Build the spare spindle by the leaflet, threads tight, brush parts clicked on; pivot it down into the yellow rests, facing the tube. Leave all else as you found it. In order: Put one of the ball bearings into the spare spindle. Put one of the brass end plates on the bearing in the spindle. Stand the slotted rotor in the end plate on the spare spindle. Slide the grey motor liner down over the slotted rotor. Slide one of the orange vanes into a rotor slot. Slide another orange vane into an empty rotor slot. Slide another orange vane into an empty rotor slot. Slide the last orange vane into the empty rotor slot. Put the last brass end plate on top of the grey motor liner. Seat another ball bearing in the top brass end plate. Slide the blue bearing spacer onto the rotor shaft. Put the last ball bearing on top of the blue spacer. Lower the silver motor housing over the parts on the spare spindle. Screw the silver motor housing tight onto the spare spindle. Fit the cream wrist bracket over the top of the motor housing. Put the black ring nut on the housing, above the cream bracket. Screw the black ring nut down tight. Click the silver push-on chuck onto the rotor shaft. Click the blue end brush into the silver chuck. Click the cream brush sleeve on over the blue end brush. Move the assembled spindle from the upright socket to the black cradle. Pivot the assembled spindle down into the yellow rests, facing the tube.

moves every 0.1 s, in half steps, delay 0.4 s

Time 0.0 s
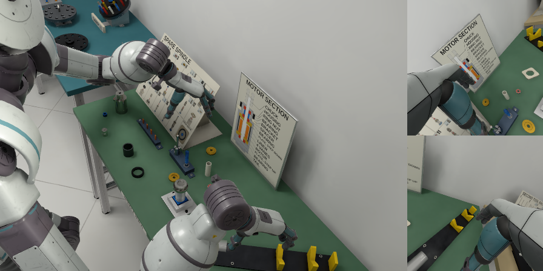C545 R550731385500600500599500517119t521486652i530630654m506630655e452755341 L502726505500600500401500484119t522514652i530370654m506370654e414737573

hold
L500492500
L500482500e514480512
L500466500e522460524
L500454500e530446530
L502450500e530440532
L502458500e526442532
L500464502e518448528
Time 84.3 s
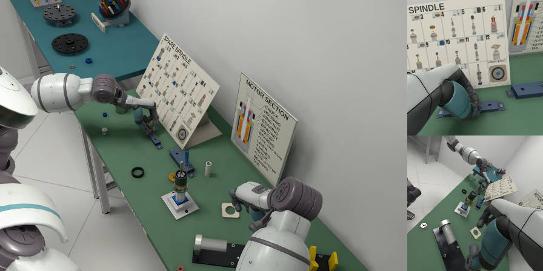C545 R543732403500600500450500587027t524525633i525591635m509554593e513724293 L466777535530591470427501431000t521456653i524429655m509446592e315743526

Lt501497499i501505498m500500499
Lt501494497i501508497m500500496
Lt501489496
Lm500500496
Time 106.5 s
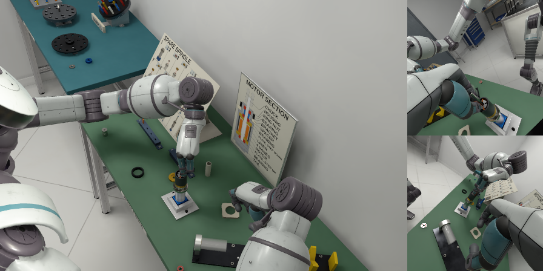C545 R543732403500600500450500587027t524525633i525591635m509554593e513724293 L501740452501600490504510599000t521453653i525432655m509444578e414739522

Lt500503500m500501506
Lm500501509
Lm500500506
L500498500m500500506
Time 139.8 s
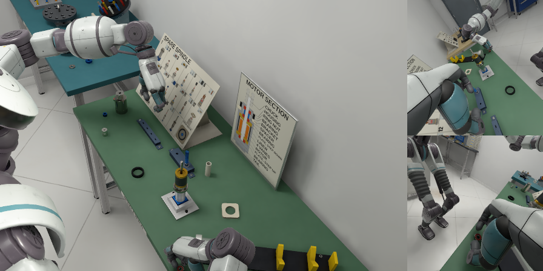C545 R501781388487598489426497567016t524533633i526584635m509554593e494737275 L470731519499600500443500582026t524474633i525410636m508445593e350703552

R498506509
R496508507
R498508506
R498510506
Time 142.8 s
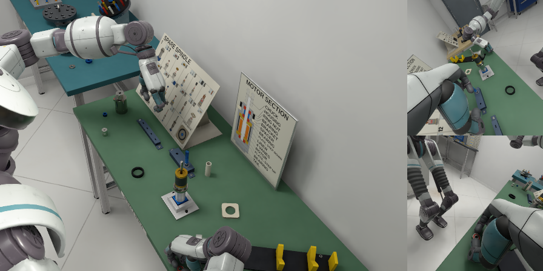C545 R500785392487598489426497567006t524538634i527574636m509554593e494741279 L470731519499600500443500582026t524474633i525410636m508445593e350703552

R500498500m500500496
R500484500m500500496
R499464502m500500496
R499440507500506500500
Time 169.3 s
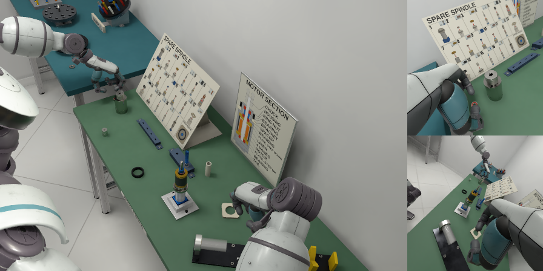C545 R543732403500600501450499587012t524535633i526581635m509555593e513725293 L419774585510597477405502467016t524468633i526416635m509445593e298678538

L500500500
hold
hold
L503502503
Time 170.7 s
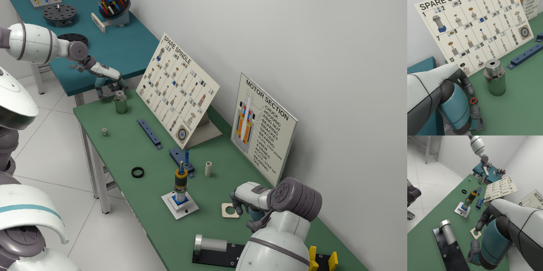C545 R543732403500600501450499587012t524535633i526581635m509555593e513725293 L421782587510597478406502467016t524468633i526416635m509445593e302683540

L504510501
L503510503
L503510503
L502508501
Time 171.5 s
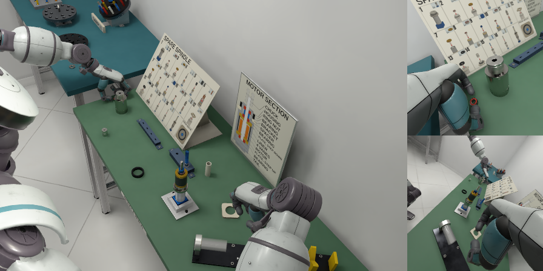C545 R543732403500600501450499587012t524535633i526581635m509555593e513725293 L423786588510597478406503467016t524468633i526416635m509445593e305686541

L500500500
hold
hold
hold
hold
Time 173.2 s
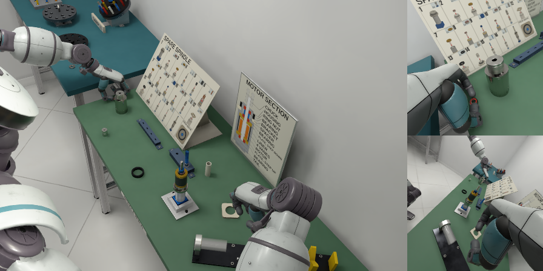C545 R543732402500600501450499587012t524535633i526581635m509555593e513725293 L423786588510597478406503467007t524462633i527424636m509445593e305686541

hold
Lt501494498i501505498m500500496
Lt500494498m500500496
L500488500m500500496
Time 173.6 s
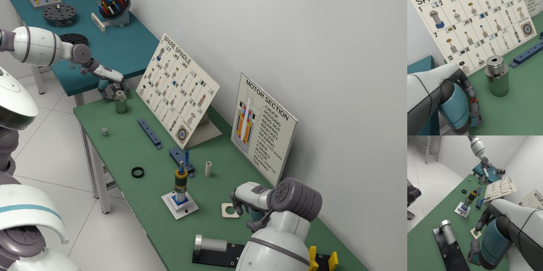C545 R543732403500600501450499587012t524535633i526581635m509555593e513725293 L423786588510597478406503467006t524463633i527426636m509445592e305686541

L501472498i501506498m500500496
L503446497
L504424493m500500496
L509404486500502500500
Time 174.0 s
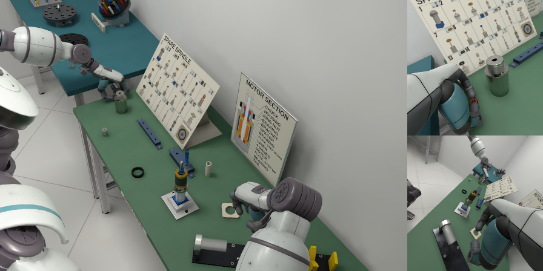C545 R543732403500600501450499587012t524535633i526581635m509555593e513725293 L423786588510597478406503467006t525462633i527426635m509445587e305686541

L516396474498506499500m500500496
L522396467498508499500
L529400456499508502500
L533404444499508502500
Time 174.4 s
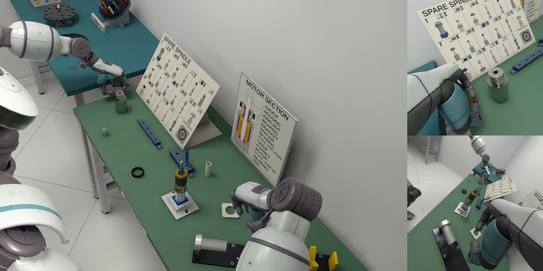C545 R543732403500600501450499587012t524535633i526581635m509555593e513725293 L424776588510597479406503467006t524462633i527426636m509445583e302682540

L538408435498510499500
L545414423498510499500
L550420414497512500500
L554428407499514502500
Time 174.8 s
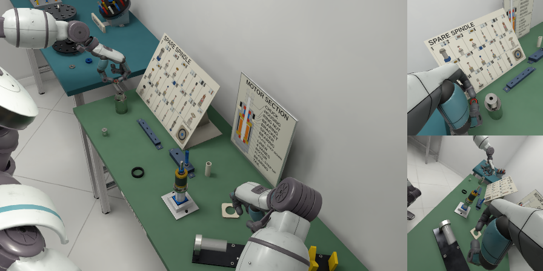C545 R543732403500600501450499587012t524535633i526581635m509555593e513725293 L428754581509597478404503472006t524462633i527426636m509445579e298677538

L558434402500514500500
L561444398498514499500
L561450395497514500500
L562456393497514500500e564528530
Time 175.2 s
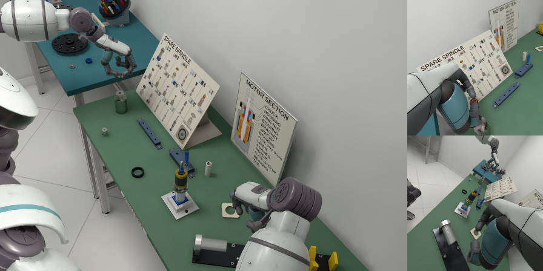C545 R543732402500600501450499587012t524535633i526581635m509555593e513725293 L437735565508597477402503479006t524462633i527426636m509445579e299677538

L564462392497514500500e569528529
L566466386498514499500
L567474384498514499500
L565478387498514499500
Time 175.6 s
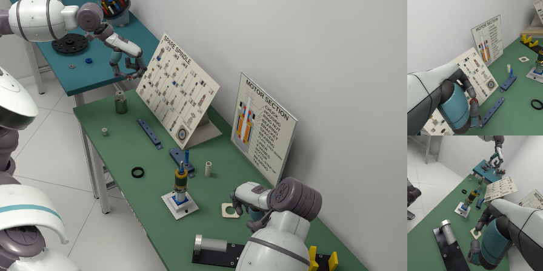C545 R543732402500600500450499587012t524535633i526581635m509555593e513725293 L449722543505597477401503489006t524462633i527426636m509445579e308682543

L565484387498514499500e607532521
L566488386498514499500e612526518
L566494386500514500500
L564500385500512500500
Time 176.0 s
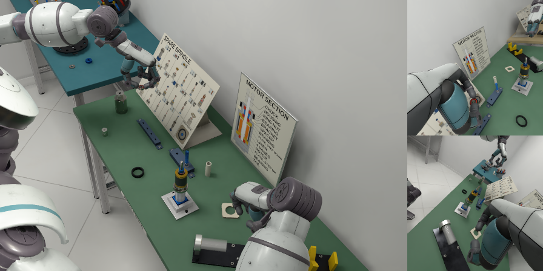C545 R543732403500600500450500587012t524535633i526581635m509555593e513725293 L463715519503597476400503499006t524462633i527426636m509445579e324689549

L564504385498512499500
L563512386498512499500e623524490
L563520389498510499500e621522483
L560528396498508499500e607524480
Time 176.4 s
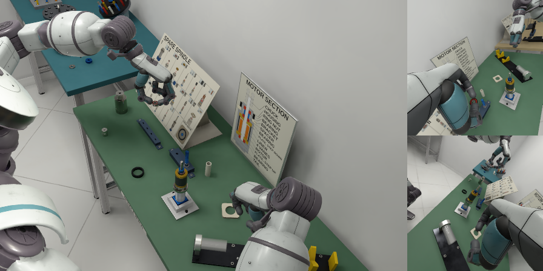C545 R543732403500600500450500587012t524535633i526581635m509555593e513725293 L476712495500597476400503509006t524462633i527426636m509445579e349696553

L551538407500508500500
L539542428
L526546449500504497500
L515544473
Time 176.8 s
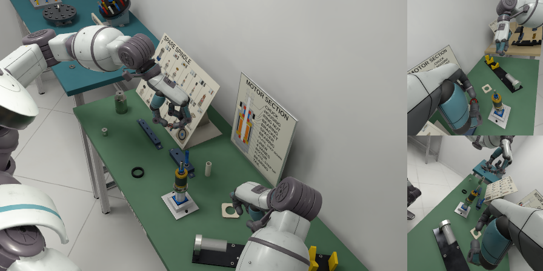C545 R543731403500600500450500587012t524535633i526581635m509555593e513725293 L490715471498597475401503517006t524462633i527426636m509445579e376701551

L505536491498500499500
L498522499
hold
L500500500
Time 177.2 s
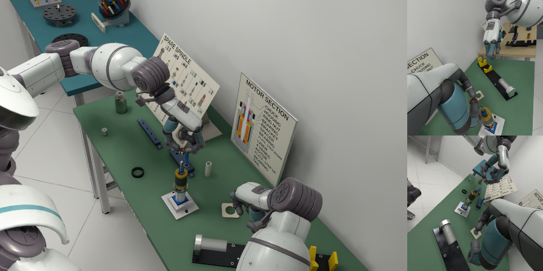C545 R543732402500600500450499587012t524535633i526581635m509555593e513725293 L499723454497597476402502522006t524462633i527426636m509445579e392707546

hold
hold
L498500499503500500500
L497500497504500501500
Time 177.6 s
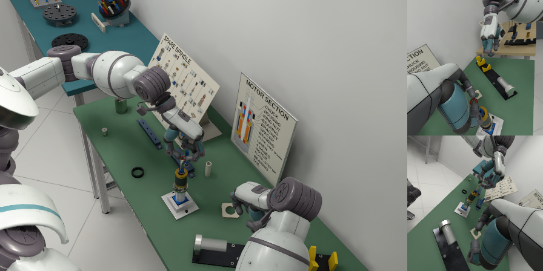C545 R543732403500600501450499587012t524535633i526581635m509555593e513725293 L500728453497597475402503522006t524462633i527426636m509445579e392711545

L495500496504500501500
L495500496
L494500498503500500500
L497500500
L500500500
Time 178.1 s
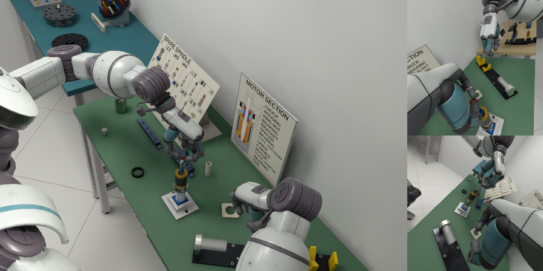C545 R543732403500600501450499587012t524535633i526581635m509555593e513725293 L499728453497597477402502522006t524462633i527426636m509445579e393710545

hold
hold
L500504500
L500508500
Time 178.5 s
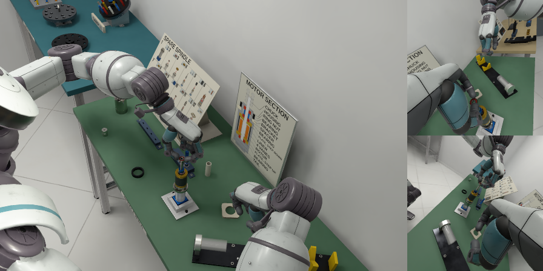C545 R543732403500600501450499587012t524535633i526581635m509555593e513725293 L498728452497598479402502522006t524462633i527426636m509445579e393710545

L500508500
L500506500
L500506500
hold
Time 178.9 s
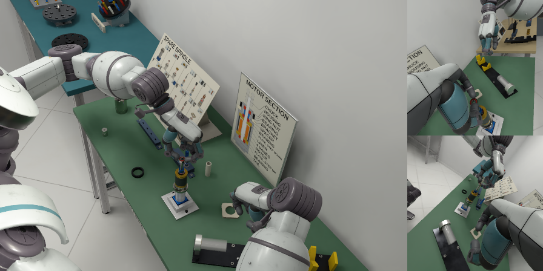C545 R543732403500600501450499587012t524535633i526581635m509555593e513725293 L499729452497598479402502522006t524462633i527426636m509445579e393710545

L500504500
L500504500
L500508500
L500510500
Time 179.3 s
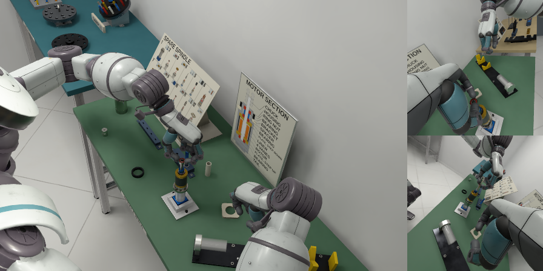C545 R543732403500600501450499587012t524535633i526581635m509555593e513725293 L499730452497598479402502522006t524462633i527426636m509445579e393711545

L500512500
L500512500
L500512500
L500510500
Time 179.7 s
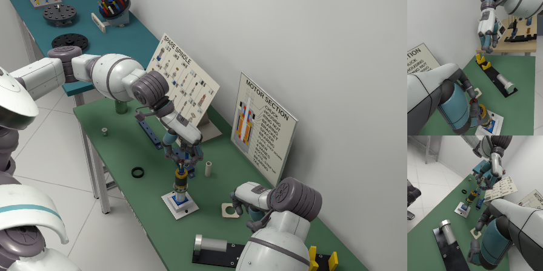C545 R543732403500600501450499587012t524535633i526581635m509555593e513725293 L499732452497598479402502522006t524462633i527426636m509445579e392711545

L500510500
L500512500e496498502
L498512499
L500510500
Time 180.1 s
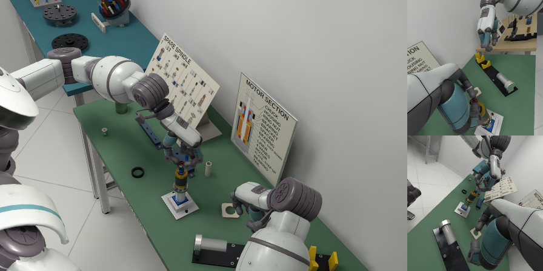C545 R543732403500600501450499587012t524535633i526581635m509555593e513725293 L499734452497598479402502522006t524462633i527426636m509445579e392713545

L500512500
L500512500
L500510500
L500506500
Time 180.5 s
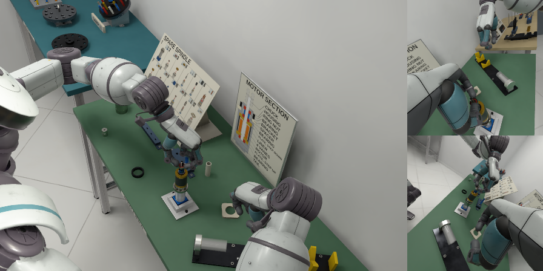C545 R543732403500600501450499587012t524535633i526581635m509555593e513725293 L498737452497598479402502522006t524462633i527426636m509445579e391713545

L500504500
L500504500
L500506500
L500500500
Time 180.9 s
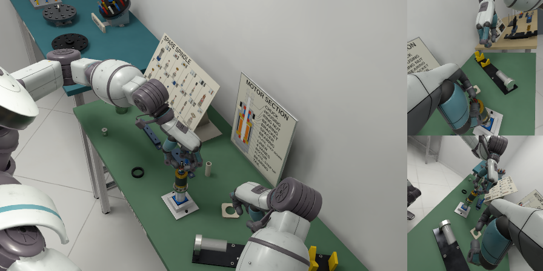C545 R543732403500600501450499587012t524535633i526581635m509555593e513725293 L499739452497598479402502522006t524462633i527426636m509445579e390714545

hold
hold
hold
hold
hold
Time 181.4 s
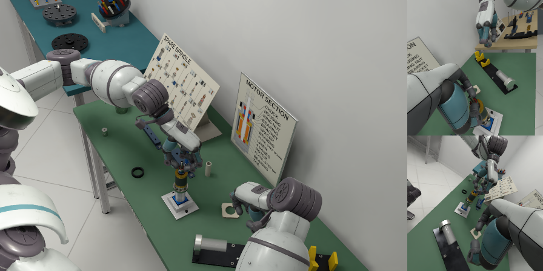C545 R543732402500600501450499587012t524535633i526581635m509555593e513725293 L498739452497598479402502522006t524462633i527426636m509445579e390714545

Lt500497499i500503498m500499500
Lt500499500i500501500m500499500
Lt500501500i500499500m500501500
Lm500501500
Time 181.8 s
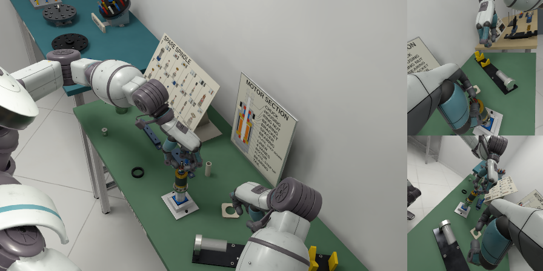C545 R543732403500600501450499587012t524535633i526581635m509555593e513725293 L499739452497598479402502522006t524462633i527426636m509445579e390714545

Lt500502500i500498500
Lt500503500i499495500m500500504
Lt500505500i499493499m500500507
Lt500503500m500499509
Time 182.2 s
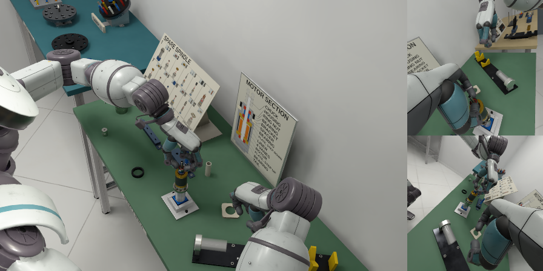C545 R543732403500600501450499587012t524535633i526581635m509555593e513725293 L499739452497598479402502522006t524462633i527426636m509445579e390714545

Lt500501500m500500508
Lt500499500m500500507
L500498500
Lt500499500
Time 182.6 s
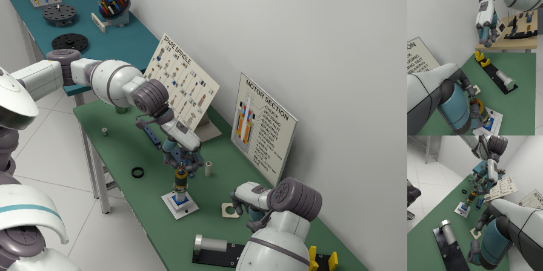C545 R543732403500600501450499587012t524535633i526581635m509555593e513725293 L499739452497598479402502522013t524466633i526420636m509446584e390714545

hold
hold
L500490500
L500476500
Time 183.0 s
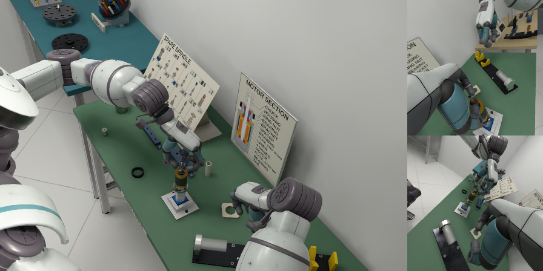C545 R543732403500600501450499587012t524535633i526581635m509555593e513725293 L499739452497598479402502522013t524466633i526418635m509446592e390714545

L500460500
L500446500
L500444500
L500454500
L502470501
